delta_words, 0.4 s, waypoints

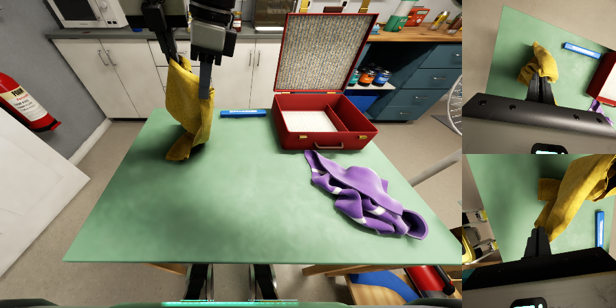R -57 158 316, -20 98 -2, -6 1 100, 2. L -144 128 429, -3 96 27, 100 0 10, 4. Base. Head 0 49. Camera 402, 0 75 66, 100 0 0

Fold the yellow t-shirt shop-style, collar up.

R right 19 up 53 near 5 ccw 4 tipleft 2 close 2 L left 12 up 40 near 17 tipaway 2 ccw 2 close 1 B500500500
